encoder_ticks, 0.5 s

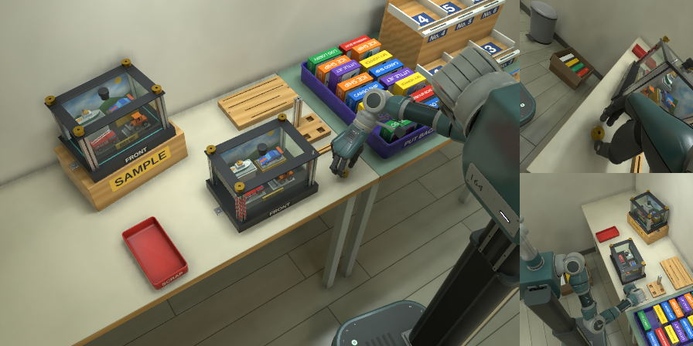R joints -42 4 60 97 76 -74 -88, 86 -436 35, 1 1 -100, 95 32 1, 32, tips 15 24 125, 24 70 126, 7 70 125, -10 42 58, -22 41 52. Torso joints 848. Base. Camera 639 327 1130, -22 -59 -78, -94 34 0
1575,2097,2726,3147,2917,1208,1047,32,15,24,125,24,70,126,7,70,125,-10,42,58,-22,41,52,848,0,0,2048

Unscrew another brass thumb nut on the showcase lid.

1484,2125,2830,3359,2994,1112,1237,34,15,22,125,24,72,126,7,71,126,-10,40,65,-21,40,57,849,0,0,2048
